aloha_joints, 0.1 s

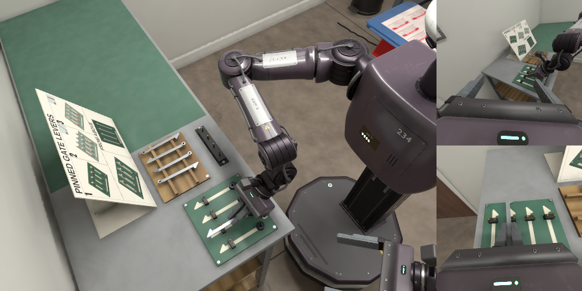R joints 84 36 -92 120 -77 -52 -14, 518 -83 57, 72 3 -69, 4 -100 0, 9. L joints 15 60 29 139 -72 10 -101, 435 175 308, 62 -69 -36, -78 -56 -28, 110. Torso joints 615. Base. Camera 661 210 951, -21 -50 -84, -87 48 -7
[0.267, 1.047, 0.504, 2.434, -1.256, 0.178, -1.758, 1.00, 1.468, 0.633, -1.601, 2.095, -1.350, -0.910, -0.249, 0.08, 0.615, 0.000, 0.000, 0.000]

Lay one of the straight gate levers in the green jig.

[0.314, 1.084, 0.484, 2.423, -1.246, 0.199, -1.723, 1.00, 1.598, 0.435, -1.706, 2.053, -1.453, -0.841, 0.007, 0.00, 0.604, 0.000, 0.000, 0.000]
